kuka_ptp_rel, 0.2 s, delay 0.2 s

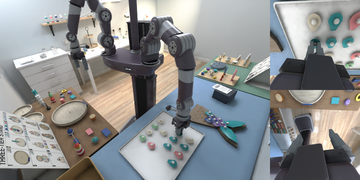R joints 27 -7 28 132 0 27 -27, 260 -288 1099, 0 0 -100, 0 -100 0, 94. L joints 58 44 53 74 1 9 6, 242 478 830, 0 0 -100, 91 -42 0, 12. Torso joints 832. Base. Camera 753 564 1489, -65 -49 -58, -55 83 -8

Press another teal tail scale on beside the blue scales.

R: PTP_REL {A1 -0.08, A2 -0.07, A3 -0.02, A4 0.05, A5 -0.03, A6 0.03, A7 0.11}
L: PTP_REL {A1 3.54, A2 -4.22, A3 -0.14, A4 3.09, A5 0.02, A6 1.20, A7 -1.90}
L: GRIP(0.0)
